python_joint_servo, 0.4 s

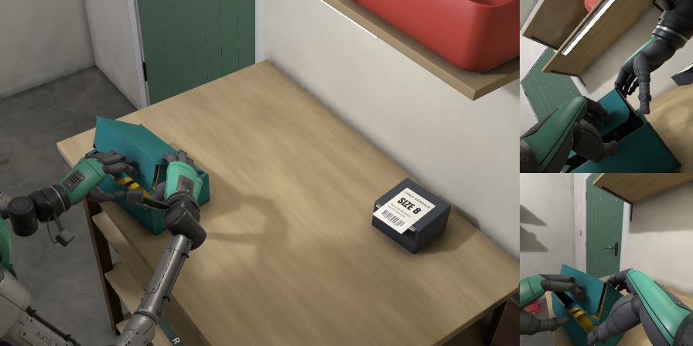R joints 30 29 -49 95 96 -31 -22, 447 78 939, -14 74 -66, 70 54 46, 92, tips 15 -7 125, 21 99 125, 4 101 125, -12 101 122, -28 100 105. L joints -1 41 -58 123 -73 -75 96, 393 134 915, 78 14 -61, -60 -12 -79, 38, tips 15 -20 125, 21 -73 126, 4 -73 125, -12 -74 122, -28 -76 109. Torso joints 325. Base. Camera 70 -960 1978, 37 63 -68, 86 -51 0
right.servo_j([0.525, 0.513, -0.856, 1.661, 1.680, -0.543, -0.383])
right.gripper.move(0.092)
right.move_thumb(0.015, -0.007, 0.125)
right.move_index(0.021, 0.099, 0.125)
right.move_middle(0.004, 0.101, 0.125)
right.move_ring(-0.012, 0.101, 0.122)
right.move_little(-0.028, 0.100, 0.105)
left.servo_j([-0.009, 0.719, -1.015, 2.140, -1.278, -1.305, 1.672])
left.gripper.move(0.038)
left.move_thumb(0.015, -0.020, 0.125)
left.move_index(0.021, -0.073, 0.126)
left.move_middle(0.004, -0.073, 0.125)
left.move_ring(-0.012, -0.074, 0.122)
left.move_little(-0.028, -0.076, 0.109)
torso.move(0.325)
base.move(0.000, 0.000, 0.000)

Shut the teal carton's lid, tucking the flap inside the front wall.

right.servo_j([0.409, 0.484, -0.795, 1.643, 1.780, -0.537, -0.616])
right.gripper.move(0.091)
right.move_thumb(0.015, -0.006, 0.125)
right.move_index(0.021, 0.099, 0.126)
right.move_middle(0.004, 0.100, 0.125)
left.servo_j([-0.030, 0.700, -1.029, 2.085, -1.287, -1.298, 1.714])
left.move_index(0.021, -0.074, 0.126)
